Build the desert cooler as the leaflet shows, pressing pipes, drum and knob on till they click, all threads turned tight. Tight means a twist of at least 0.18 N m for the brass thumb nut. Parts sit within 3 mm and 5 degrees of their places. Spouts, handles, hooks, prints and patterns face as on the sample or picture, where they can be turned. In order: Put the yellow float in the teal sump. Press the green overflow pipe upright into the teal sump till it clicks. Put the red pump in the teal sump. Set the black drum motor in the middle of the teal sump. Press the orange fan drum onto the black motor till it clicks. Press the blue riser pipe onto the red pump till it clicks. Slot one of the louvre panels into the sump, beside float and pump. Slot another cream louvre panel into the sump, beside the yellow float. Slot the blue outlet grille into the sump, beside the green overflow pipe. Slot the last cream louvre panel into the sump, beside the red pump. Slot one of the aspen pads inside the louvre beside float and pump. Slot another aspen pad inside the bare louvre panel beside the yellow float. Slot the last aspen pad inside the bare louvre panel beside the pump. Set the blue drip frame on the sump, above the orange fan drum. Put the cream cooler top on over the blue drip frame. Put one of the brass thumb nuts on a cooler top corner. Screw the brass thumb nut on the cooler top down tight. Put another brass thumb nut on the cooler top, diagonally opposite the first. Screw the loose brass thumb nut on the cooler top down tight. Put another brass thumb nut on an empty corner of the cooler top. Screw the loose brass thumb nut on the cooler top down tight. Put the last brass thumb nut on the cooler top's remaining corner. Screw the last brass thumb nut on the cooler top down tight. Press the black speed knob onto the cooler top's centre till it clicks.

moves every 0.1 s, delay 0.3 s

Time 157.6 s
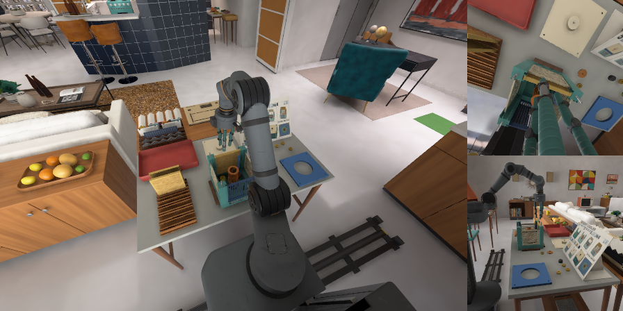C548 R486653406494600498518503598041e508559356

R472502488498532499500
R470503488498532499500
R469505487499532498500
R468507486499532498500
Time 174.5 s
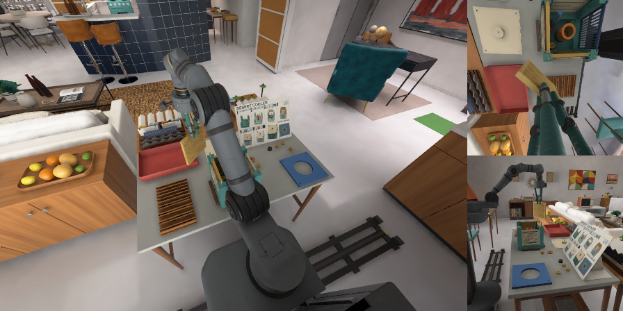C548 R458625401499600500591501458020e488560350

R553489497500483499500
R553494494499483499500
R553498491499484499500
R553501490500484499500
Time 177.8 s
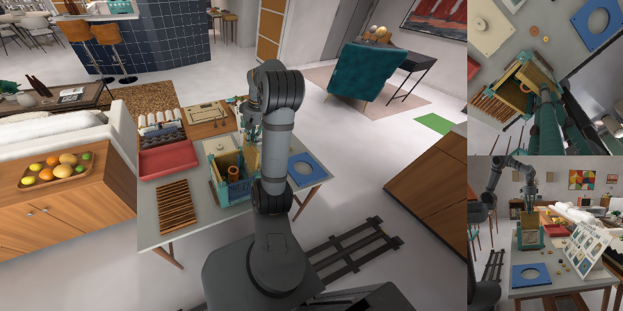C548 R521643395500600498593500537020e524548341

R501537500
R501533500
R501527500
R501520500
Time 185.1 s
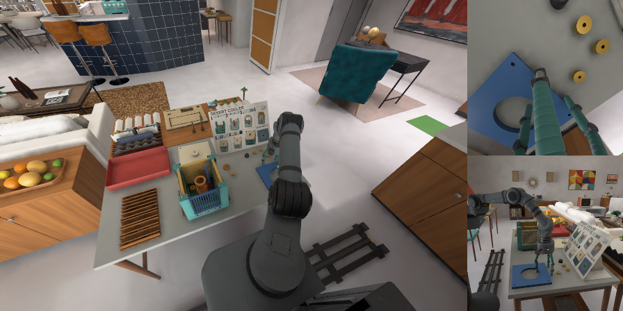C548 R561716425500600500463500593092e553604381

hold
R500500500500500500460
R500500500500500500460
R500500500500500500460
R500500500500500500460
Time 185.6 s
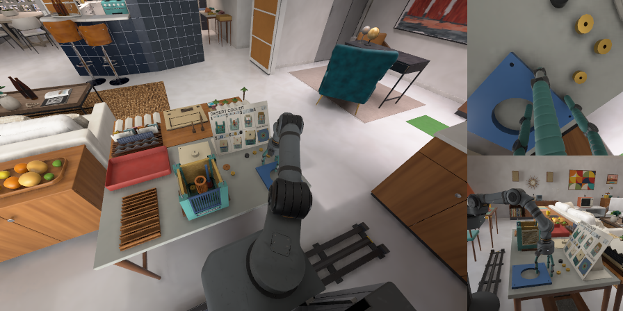C548 R561716425500600500463500593092e553604381

R500500500500500500460
R500501500500500500490
R500501500500500500490
R500501500500500500490
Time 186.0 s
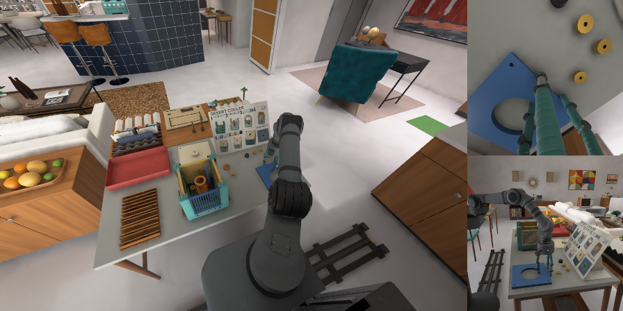C548 R561716425500600500463500593071e553604381

R500500500
R500494500
R500486500500501500500
R500471500500506500500
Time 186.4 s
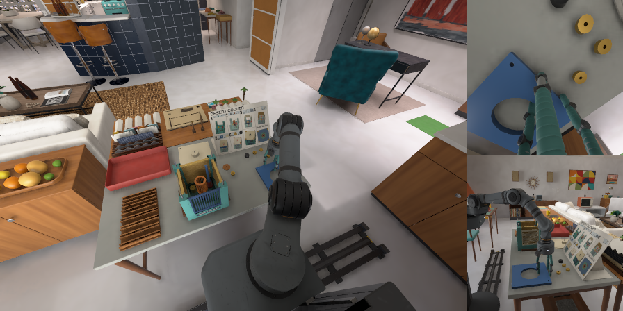C548 R562716425500600500463500593070e553604381

R500458499499512500500
R500450499499515500500
R500448500499517501500
R499448499498518501500
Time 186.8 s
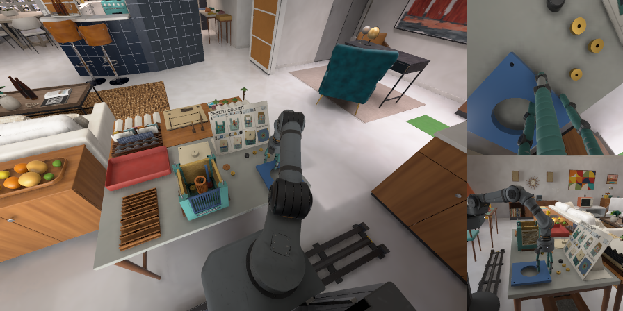C548 R562707425500600501470499595070e552594379

R498447499499518500500
R493448498499519500500
R488449495499521500500
R479454492499523500500
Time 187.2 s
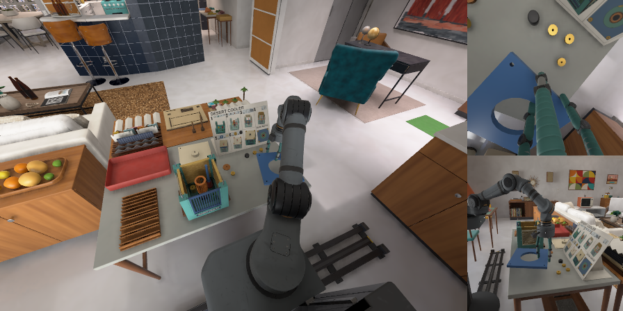C548 R561685425499600500496500600070e551580373

R470459489498524500500
R462469486498523500500
R456479484498522500500
R451487482499521500500
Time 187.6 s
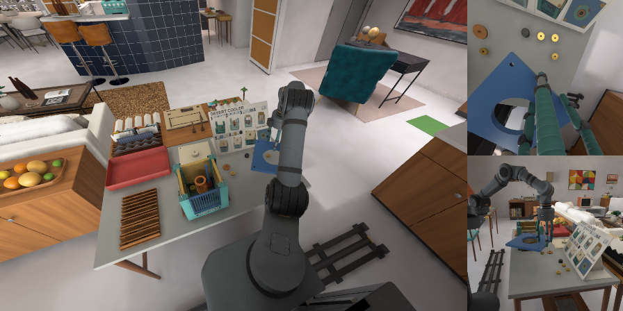C548 R554663423499600501529499596070e544568366

R450493481499519501500
R450497482498518501500
R451498482498518501500
R450499482498517500500
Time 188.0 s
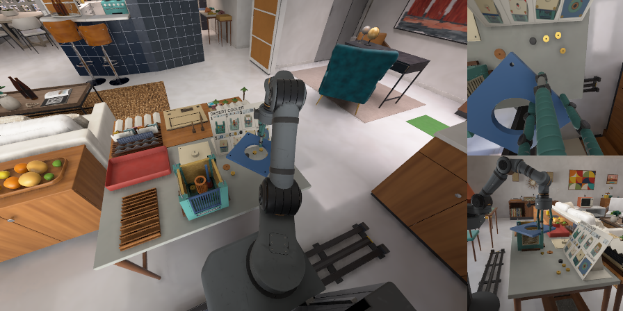C548 R535655416500600501559499581070e531559359

R450499482499517501500
R451499482499517501500
R454499483499516501500
R460499485498514501500
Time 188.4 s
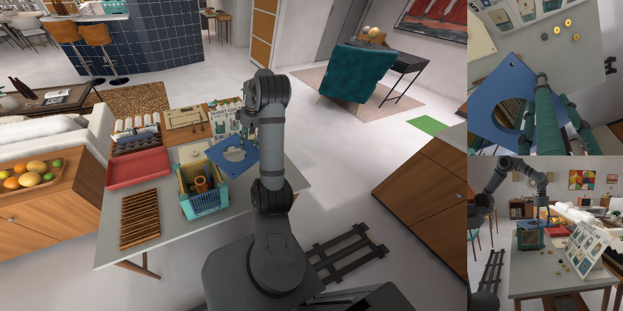C548 R513654408500600500578500562070e518556354

R469499488499511501500
R479499492499507501500
R488499495499504501500
R495499498500502501500
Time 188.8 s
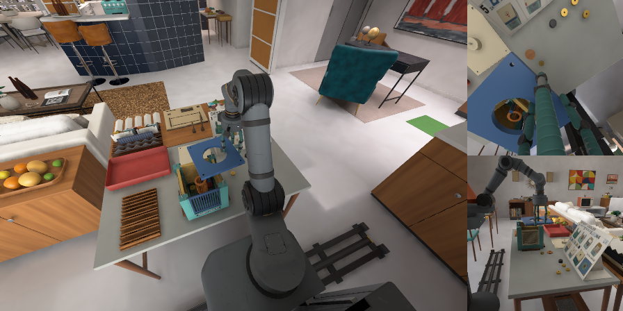C548 R494654401499600499591501542070e508554350

hold
R500500500
hold
hold
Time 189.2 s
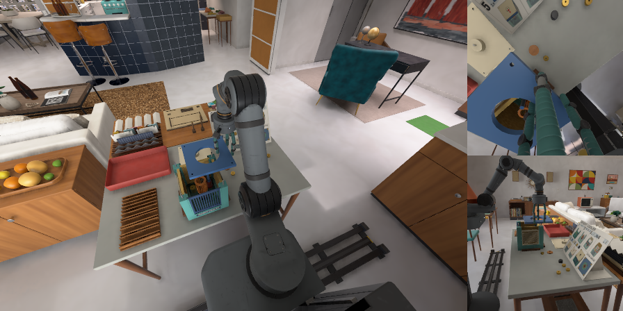C548 R489654399499600499593501537070e506554349

R500499500
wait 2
R498500496
R495500490
R491499482500500500500
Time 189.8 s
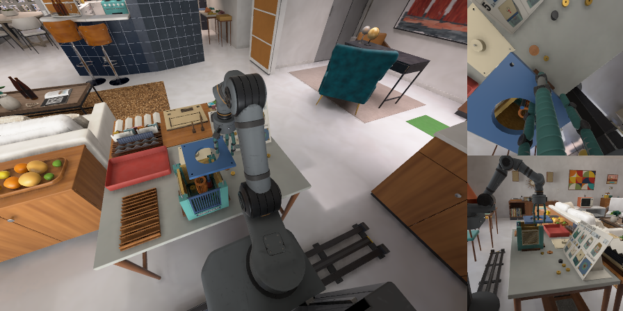C548 R489654399499600499593501537070e506554349

R489499476
R487500472500500499500
R487500471
R488500474
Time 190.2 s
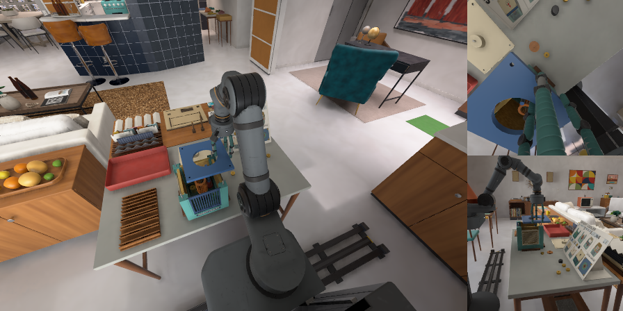C548 R486654392499600500593501537070e504551344

R491499478499500500500
R494499485
R496500491
R498502496
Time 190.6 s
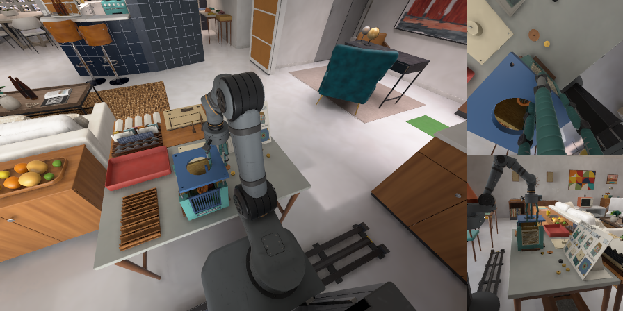C548 R481654381500600501593499537070e502548336

R499504499
R500505500
R500506500
R500506500
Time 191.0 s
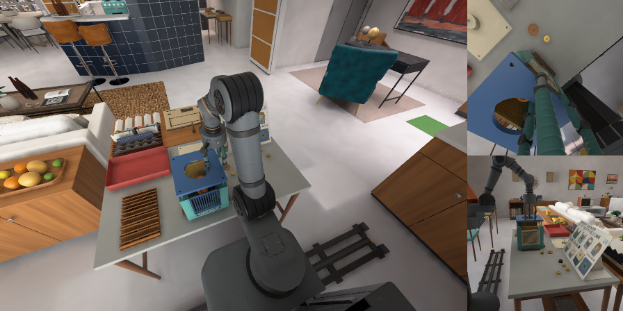C548 R480655379501600500593499537070e501548335

R500506500
hold
R500501500
hold
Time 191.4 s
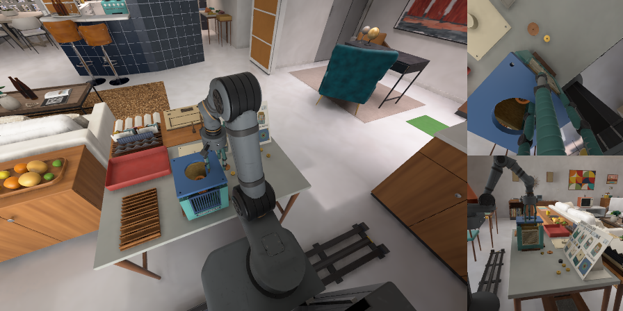C548 R480658379501600500593499537070e500549336

hold
R500504500
R500508500
R500511500
R500512500501500500500
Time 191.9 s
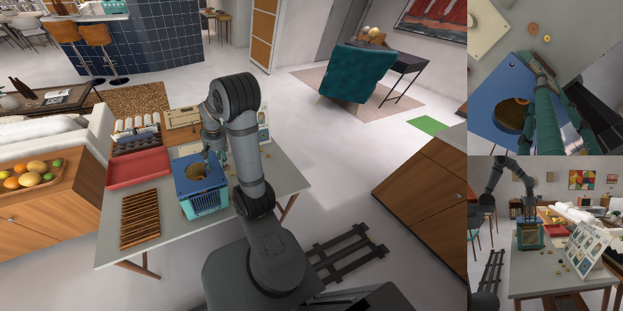C548 R480659379500600500593500537070e500549337

R500511500
R500508500
R500504500
hold
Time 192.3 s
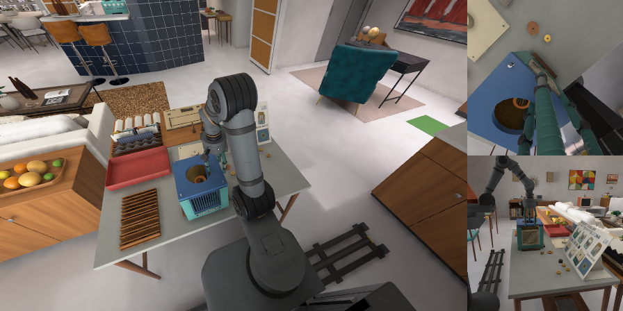C548 R480664379501600501593499537070e498550339

hold
R500502500500500500513
R500501500
hold
R500498500
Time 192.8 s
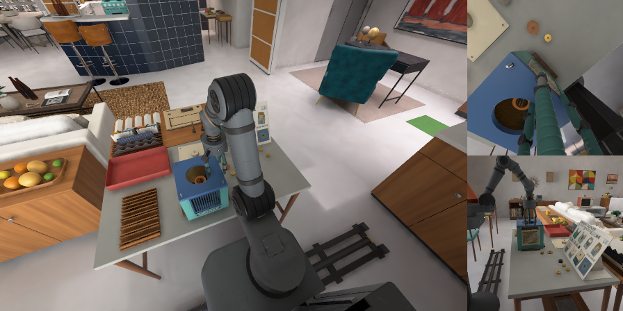C548 R479665379500600500593499537070e498551340

R500493500
R499487502501501500500
R493482511503507501500
R485479522504513503500
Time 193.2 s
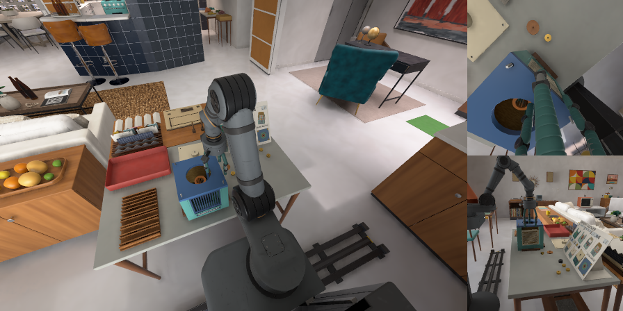C548 R480664379501600500593499537084e499550339

R477483534505515504500
R472490542506517505500
R470495546506517505500
R469496546506517506500
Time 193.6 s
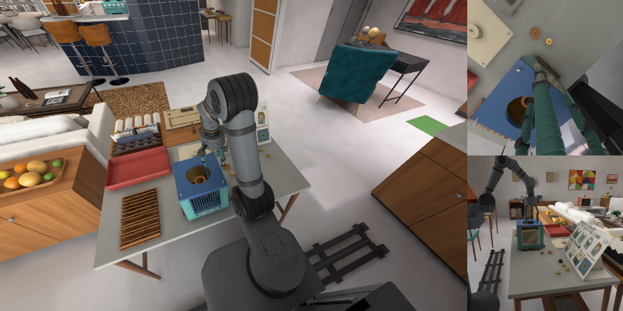C548 R475656386498600505597501524084e497550339

R469496546506516506500
R469496547506516507500
R468496547506516507500
R469497547506517508500
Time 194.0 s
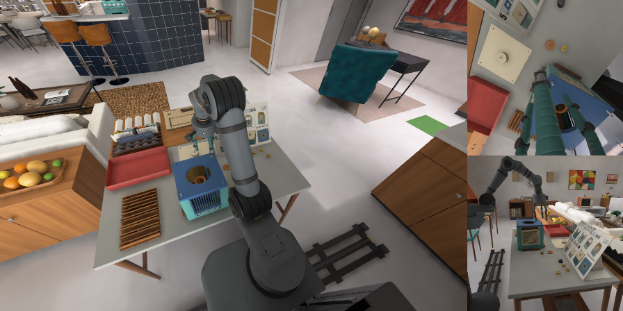C548 R462654405493599514600507498083e490557348

R469499546506517509500
R469502546506517509500
R470510546506519511500
R471520543506520512500
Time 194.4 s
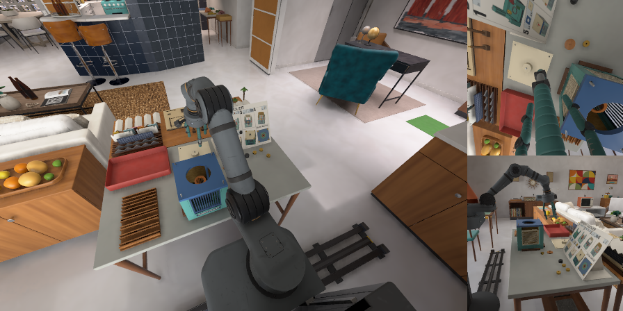C548 R449652425488596523595518475083e483569358

R476531537506521513500
R481540530506521514500
R487547520505519514500
R493552512504518514500
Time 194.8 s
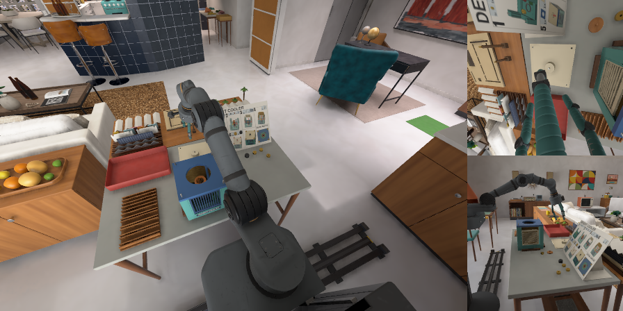C548 R437658443482592534580534450083e476586366

R496553507504516513500
R499551503504514511500
R500544500503510508500
R501536500501506506500
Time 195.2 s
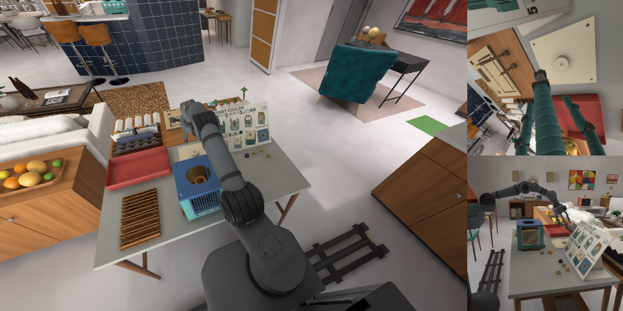C548 R432679451475586545554551433084e473596368

R501525500501503503500
R501515500501501501500
R499507498
hold
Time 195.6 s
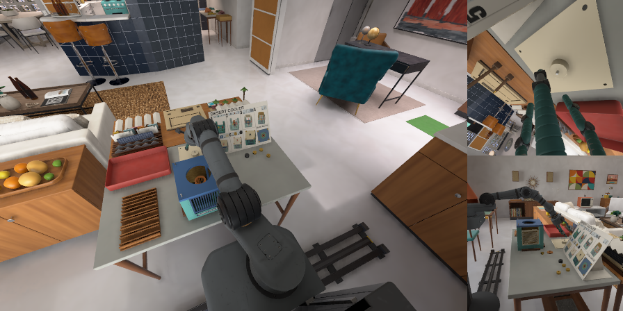C548 R432697452472581551539558428083e472604369

hold
hold
hold
hold
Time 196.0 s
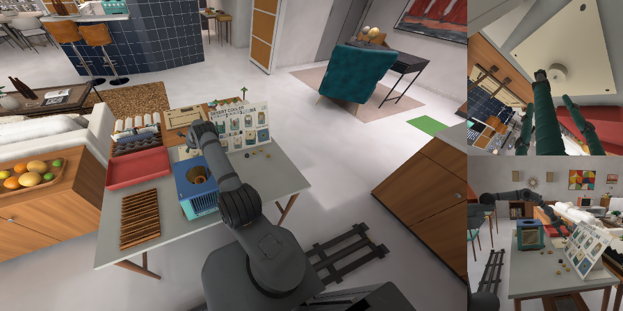C548 R431700451472581552538559429083e472605370

R500504502
R500509503
R500515502
R500518501
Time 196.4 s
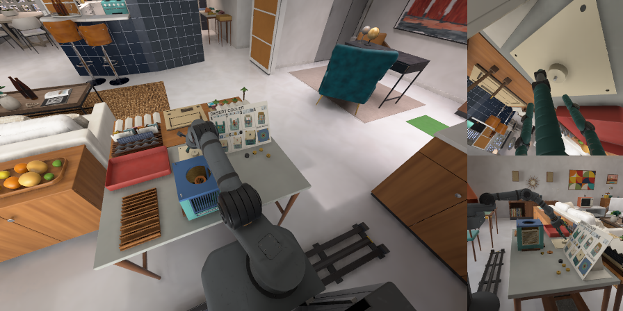C548 R431700452472581552538559429083e472606370

R501519500
R500517500
R500513501
R499509500
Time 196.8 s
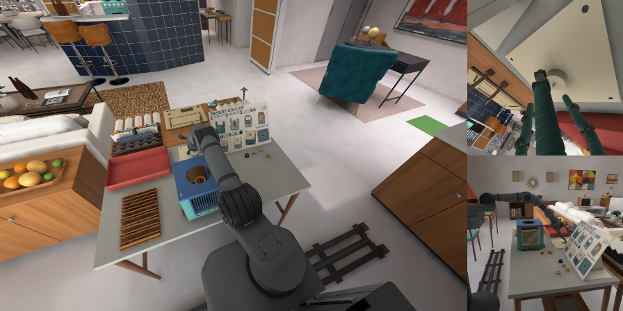C548 R432708452472581552538559429083e472613370

hold
hold
hold
hold
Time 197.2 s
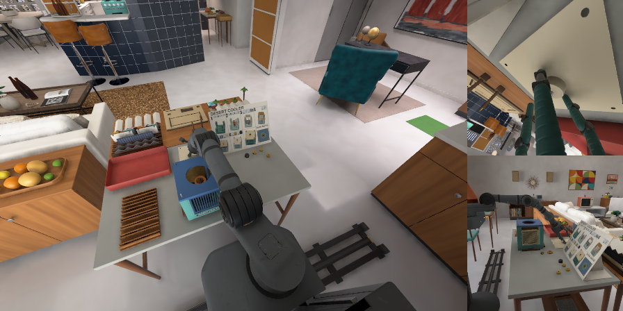C548 R431712452472581552538559429083e472617370

R500500500500500500472
hold
hold
hold
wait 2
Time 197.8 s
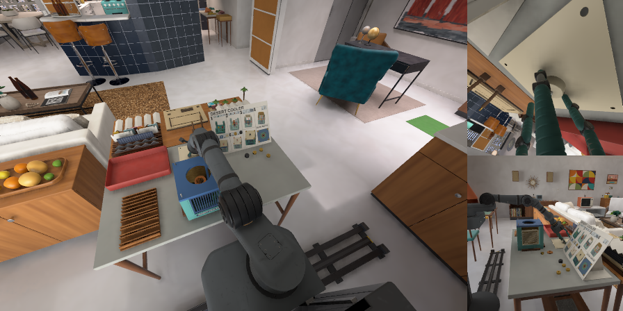C548 R431712452472581552538559429074e472617370

hold
hold
R500500501500500500505
hold
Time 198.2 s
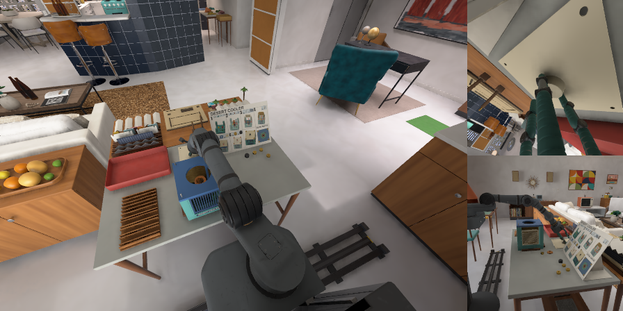C548 R431712452472581552538559429061e472617370

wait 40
R500499500
R500494500
R501486499
R502471498
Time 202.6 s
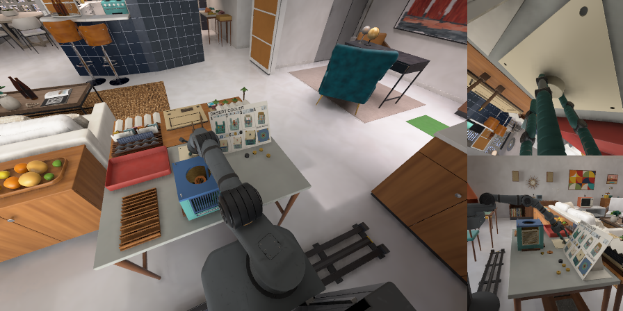C548 R431712452472581552538559429061e472617370

R505461494
R508454488
R512453483499499500500
R514453480
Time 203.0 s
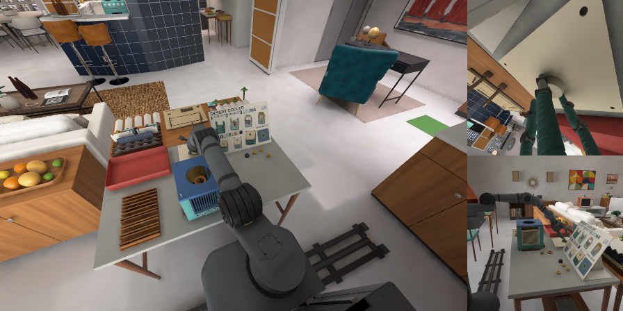C548 R432703451472581552538559429061e473605370

R516455479499499500500
R516455478500499500500
R516455477500499500500
R517456476
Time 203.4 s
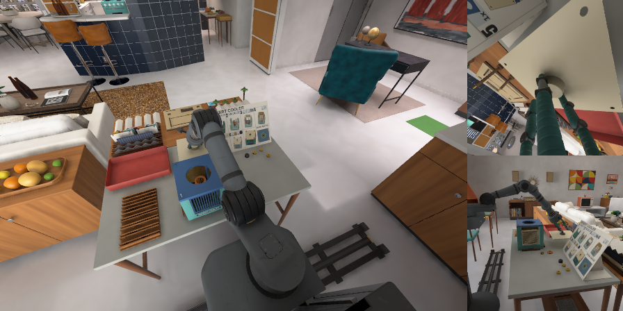C548 R437683444472581552539559429061e478582365

R517457476499499499500
R517456476499498499500
R517457475e521468469
R519459473500499500500e523471467
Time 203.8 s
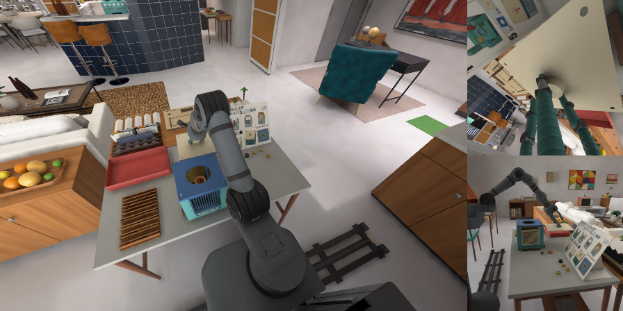C548 R444664434471581552540559430061e486564354

R522463471
R524471466500499500500
R526481462
R528495461499499500500
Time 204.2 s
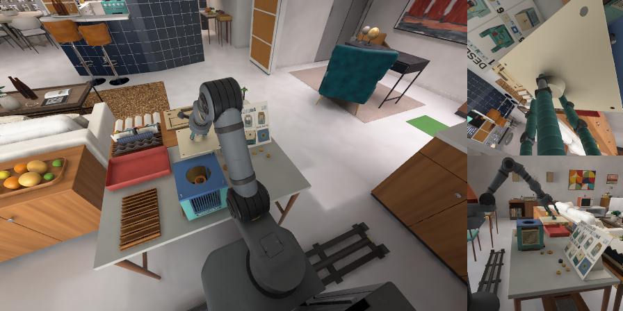C548 R452646423470581551541559431061e495551339

R527507462
R520517472499499500500
R512521483
R507519491499499499500
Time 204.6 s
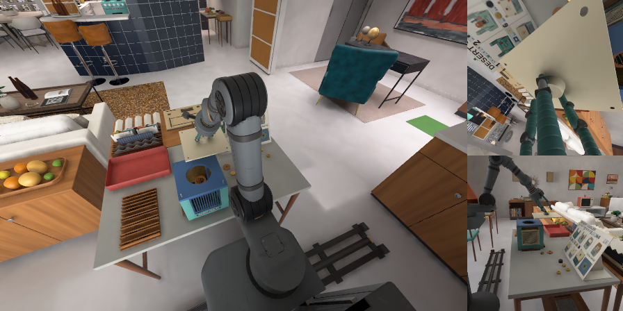C548 R463640407470580551542560432061e507545326

R503513496
R501506498499499500500
hold
hold
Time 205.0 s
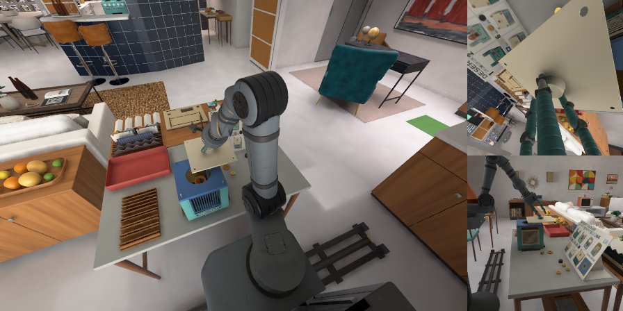C548 R468648400470581551543559432061e512545329

hold
hold
R498499494
R495499486
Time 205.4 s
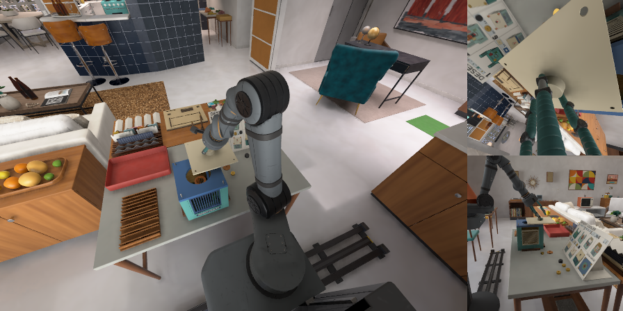C548 R468649400469581550543559432061e513546330

R490500476
R487501470
R488501474
R491500481499500501500e498498489
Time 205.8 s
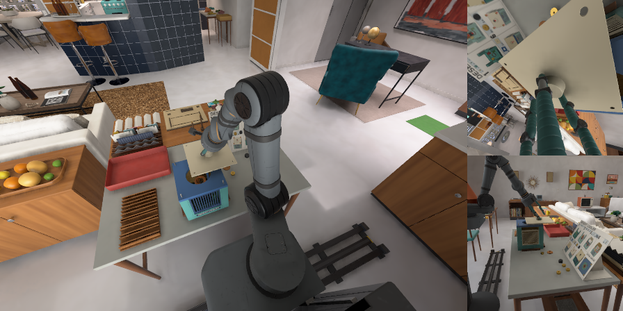C548 R465649394469581550543559432061e511545326

R494500485e507500497
R495500486e509500499
R494500483e507500498
R490500476e506500495
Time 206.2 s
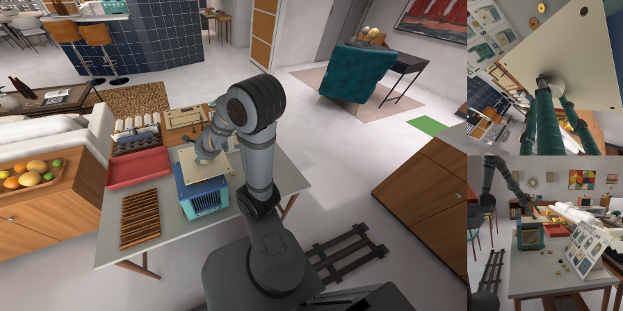C548 R461649385469581550543559432061e510544321

R489500474499500500500e504500494
R492500480e502500496
R496501488e501500499
R499503495e500501502
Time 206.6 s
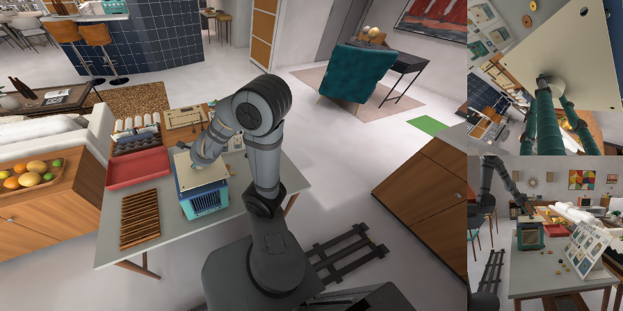C548 R457649376469581550543559432061e512544319

R500504499e499502504
R500505500e498503505
R500506499e498503504
R500506499e498503504
